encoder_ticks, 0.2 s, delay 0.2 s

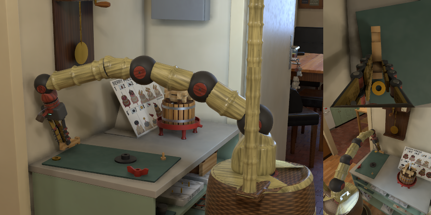R joints -16 59 8 39 -21 81 110, 829 129 77, 1 -37 -93, -100 -2 0, 19. Torso joints 75. Base. Camera -570 1663 715, 50 -83 -24, -86 -52 0
1865,2716,2135,2495,1807,2965,3297,19,75,0,0,2048

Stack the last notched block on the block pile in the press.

1898,2495,2220,2702,1785,2857,3219,0,75,0,0,2048
